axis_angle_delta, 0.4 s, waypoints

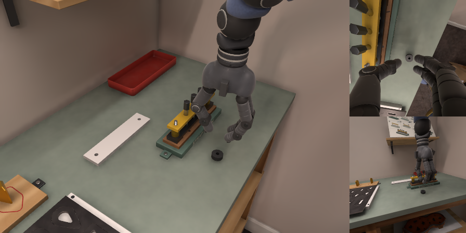R 639 -249 951, 0 0 -100, -86 -52 0, 30, tips 0 -27 177, 15 26 178, -15 26 178. Base. Camera 297 172 1403, 60 -50 -62, -61 -79 4

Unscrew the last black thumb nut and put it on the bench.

position: 7.9 -5.0 5.5; rotation: 0.00 0.01 -1.00 25.5; gripper: 3.0; thumb: 0.0 0.0 0.0; index: 0.0 0.0 0.0; middle: 0.0 -0.1 0.0
base: 0.0 0.0 0.0
